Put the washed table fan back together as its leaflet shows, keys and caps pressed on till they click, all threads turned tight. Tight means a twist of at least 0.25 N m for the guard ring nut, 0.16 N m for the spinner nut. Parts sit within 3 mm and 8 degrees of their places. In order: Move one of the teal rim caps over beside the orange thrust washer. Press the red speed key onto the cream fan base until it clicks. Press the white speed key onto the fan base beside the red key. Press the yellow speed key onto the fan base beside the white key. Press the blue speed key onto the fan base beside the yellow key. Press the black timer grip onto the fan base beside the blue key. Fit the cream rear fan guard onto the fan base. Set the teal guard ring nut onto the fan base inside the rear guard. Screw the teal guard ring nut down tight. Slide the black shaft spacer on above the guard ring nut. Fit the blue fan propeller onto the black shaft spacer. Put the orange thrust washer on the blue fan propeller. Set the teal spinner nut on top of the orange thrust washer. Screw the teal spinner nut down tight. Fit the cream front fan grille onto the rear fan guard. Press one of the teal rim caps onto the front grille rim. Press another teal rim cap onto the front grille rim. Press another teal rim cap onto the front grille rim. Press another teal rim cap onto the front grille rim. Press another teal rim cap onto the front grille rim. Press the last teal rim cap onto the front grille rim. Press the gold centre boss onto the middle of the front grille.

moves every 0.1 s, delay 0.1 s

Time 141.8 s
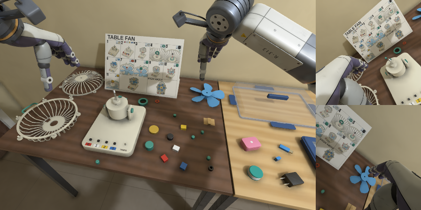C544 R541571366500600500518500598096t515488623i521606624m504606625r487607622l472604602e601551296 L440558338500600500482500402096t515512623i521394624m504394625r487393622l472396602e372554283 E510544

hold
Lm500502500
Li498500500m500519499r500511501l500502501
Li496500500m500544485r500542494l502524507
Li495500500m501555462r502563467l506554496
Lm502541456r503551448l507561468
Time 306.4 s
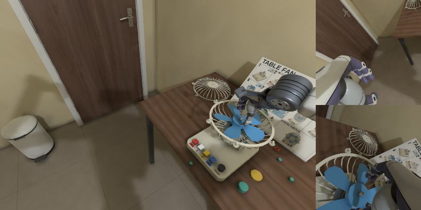C544 R585612349501600501519499598068t515506625i524588625m506588625r490540566l479539559e634562260 L402555305501600500481500402026t515474624i524433626m506433625r490460566l478461559e366552220 E510544

R499499500500500501500
hold
R500500500
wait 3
Rt500499500i499502500m500498500
Rt500495500i498506500m499486496
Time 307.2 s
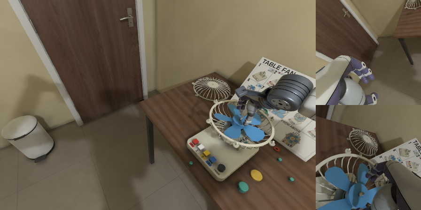C544 R585612349500600501519499598068t515506625i524588625m506588625r490540566l479539559e635562260 L402555305501600500481500402026t515474624i524433626m506433625r490460566l478461559e366552220 E510544

Rt500489500i495512500m498464478
Rt500487500i494512500m499460460
Rt500489499i494510498m501473457
Rt500493498i496506498
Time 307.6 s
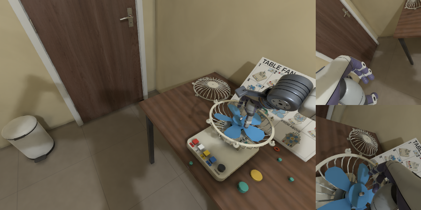C544 R585612349500600501519499598067t515493624i518601625m505548594r490540566l479539559e634562260 L402555305501600500481500402026t515474624i524433626m506433625r490460566l478461559e366552220 E510544

hold
Rm501500496
hold
Rm500500499
hold
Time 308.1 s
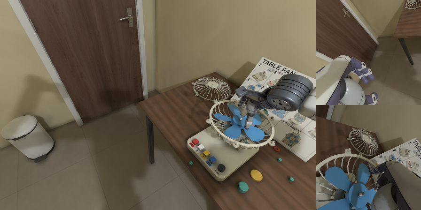C544 R585612349500600501519499598072t515488623i515606623m506544574r490540566l479539559e634562260 L402555305501600500481500402026t515474624i524433626m506433625r490460566l478461559e366552220 E510544

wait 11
R507492499500498500500t500515501i500483500
R516485497500494500500t500518498i500482499
R534484495500489500500t500516495i500485495
R548490493500484500500t501512488i501486484
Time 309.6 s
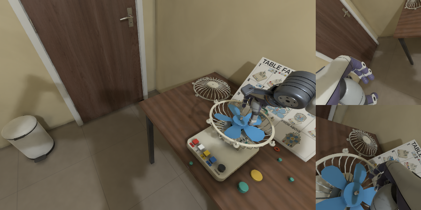C544 R589609348500600500514500599048t515504623i515589623m506544574r490540566l479539559e636561258 L402555305501600500481500402026t515474624i524433626m506433625r490460566l478461559e366552220 E510544

R558496492500481500500t501510485i501489485
R561499492500480500500t501512489i501490490
R560501492500480500500t499503496i499502500
R559505492500481500500t500505498i500498499m500500499r500500499l500500499
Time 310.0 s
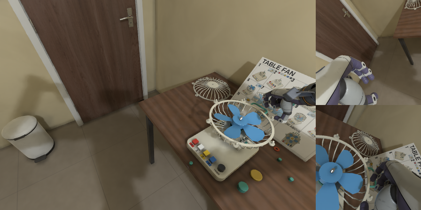C544 R610607346500600500490500600027t516517608i516575608m506544574r490540566l479539559e640560245 L402555305501600500481500402026t515474624i524433626m506433625r490460566l478461559e366552220 E510544

R557513492500479500500t501504499i501496499m500499500r499500500l501500500
R554521493500478500500t501503498i501494497m500500499e501503496
R545534494500477500500t500502500i500497500m500500501r500500501l500500501e498509503
R535544496501478500500t500500499i500498500m501500500r501500500e496515511
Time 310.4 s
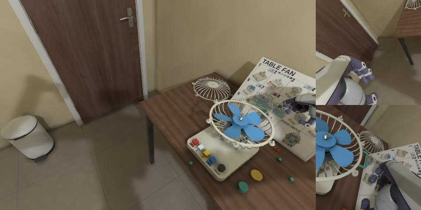C544 R631612343500600500464500593022t517521606i517572607m506544574r490540566l479539559e642560239 L402555305501600500481500402026t515474624i524433626m506433625r490460566l478461559e366552220 E510544

R521554497500479500500t500504499i500496499m500500498r500500497l500501498e494519518
R511558498500480499500t500499500i500499500m500500499r500500499l501500500e492523521
R503559500500482499500t501500500i500502500m500500501r500500501e489526522
R501558500500483499500t500499501l500500501e487528524
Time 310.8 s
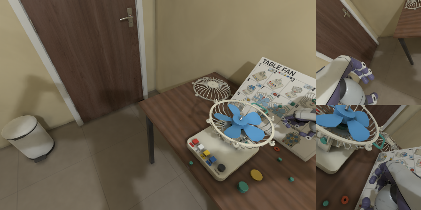C544 R639635341499600500439500579020t516522606i517570607m506544573r490540565l479539559e639570247 L402555305501600500481500402026t515474624i524433626m506433625r490460566l478461559e366552220 E510544

R500553500500485499500m500500501e486525524
R500544500500488499500
R499526500501493500500
R500511500
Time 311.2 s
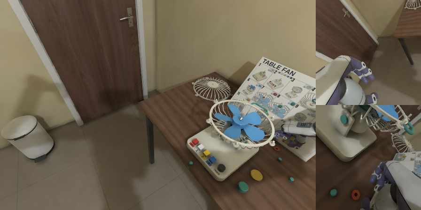C544 R639651341500600500427500569021t516522607i517572607m506543574r490540566l479539559e635577254 L402555305501600500481500402026t515474624i524433626m506433625r490460566l478461559e366552220 E510544

R500501500500499500500
hold
hold
R500500500
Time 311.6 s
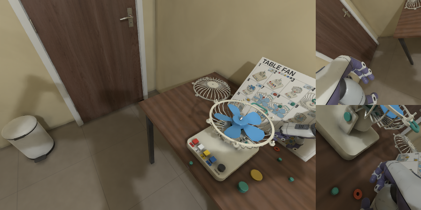C544 R639652342500600500426500567021t516522607i517572607m506543574r490540566l479539559e634578256 L402555305501600500481500402026t515474624i524433626m506433625r490460566l478461559e366552221 E510544

R500505499
R499515498
R499524498
R499526499
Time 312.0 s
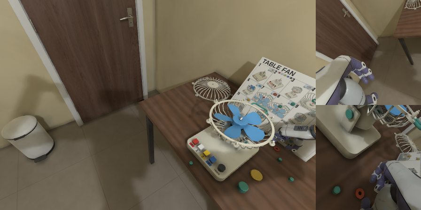C544 R638656341500600500426500567021t516522607i517572607m506543574r490540566l479539559e633581256 L402555305501600500481500402026t515474624i524433626m506433625r490460566l478461559e366552221 E510544

R499521499500501499500
R499511499
hold
hold
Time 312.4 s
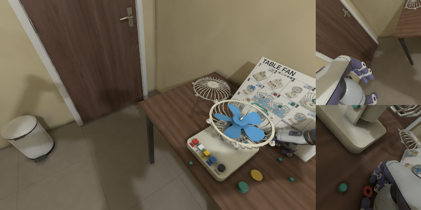C544 R638662341500600500427501568021t516522607i517572607m506543574r490540566l479539559e631583257 L402555305501600500481500402026t515474624i524433626m506433625r490460566l478461559e366552220 E510544

Rt501505500i500496501
hold
Ri501495500
Ri501495500
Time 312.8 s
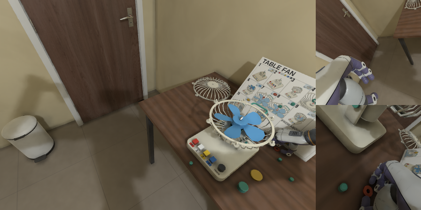C544 R638662341501600500427501568015t517526607i517568608m506543574r490540566l479539559e631583257 L402555305501600500481500402026t515474624i524433626m506433625r490460566l478461559e366552220 E510544

Rt500501500i501495500
Rt499497500i500495500
Ri500495500
Ri500495500
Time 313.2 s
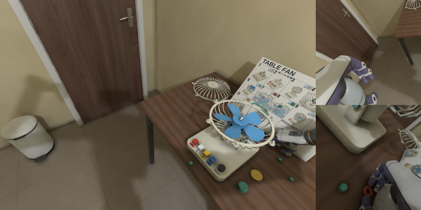C544 R638662341501600500427501568012t517526607i518563608m506543574r490540566l479539559e631583257 L402555305501600500481500402026t515474624i524433626m506433625r490460566l478461559e366552220 E510544

Ri501495500
Ri501495500
Ri500495500
Ri500497500
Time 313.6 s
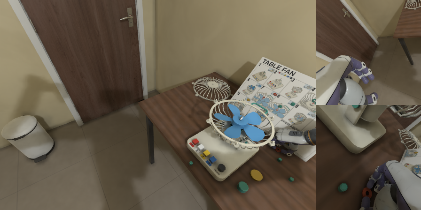C544 R638662341501600500427501568012t516524607i519557609m506543574r490540566l479539559e631583257 L402555305501600500481500402026t515474624i524433626m506433625r490460566l478461559e366552220 E510544

Rt500504498i500498498m500500499r500500499
Rt501506498i501497497m500500497r500500497l500500497
Rl501500497
Rt500503498i501495497m500500497r500500497
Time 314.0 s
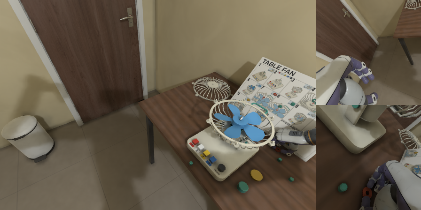C544 R638662341501600500427501568010t517526607i518559609m506543572r490540564l479539557e631583257 L402555305501600500481500402026t515474624i524433626m506433625r490460566l478461559e366552220 E510544

Rm500500497r500500497l501501498
Rm500500497l500500498
Rm500500497r500500497l500500498
R500500500m500500497r500500497l500500498
R500496500
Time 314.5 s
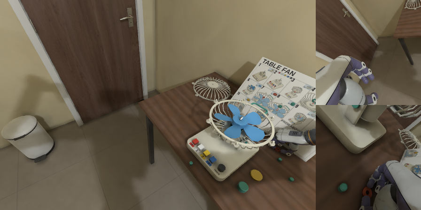C544 R638662341501600500427501568010t517526607i518559608m506544568r491540560l479540555e631583257 L402555305501600500481500402026t515474624i524433626m506433625r490460566l478461559e366552220 E510544

R500490500m500501498r499501498l500501498
R500482501
R500475500
R501463500m500500499r500502499e510480491
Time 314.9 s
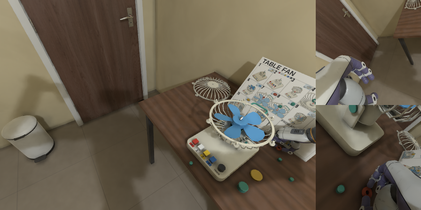C544 R638656341501600500427501568011t517526607i518559608m506545565r490541558l479541552e633580255 L402555305501600500481500402026t515474624i524433626m506433625r490460566l478461559e366552220 E510544

R501452500e511475488
R500442500e512472488
R499440499e510474488
R496438500e508477489
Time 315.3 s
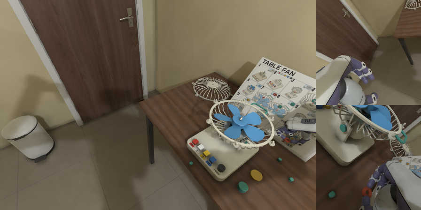C544 R638637341501600500427501568011t517526607i518559608m506544565r490543557l479541552e637571250 L402555305501600500481500402026t515474624i524433626m506433625r490460566l478461559e366552220 E510544

R491439502e506478493
R480444504e504481494
R469450505e503482497
R456460507500499501500
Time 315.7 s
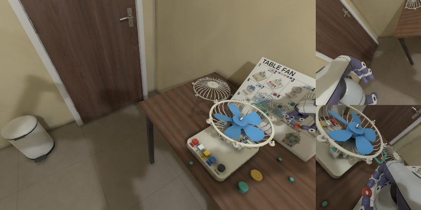C544 R632615342501600500427500568011t517526607i518559608m506544565r490543557l479541552e639564248 L402555305501600500481500402026t515474624i524433626m506433625r490460566l478461559e366552220 E510544

R448472508
R442484509
R440492510
R438498510e495497514
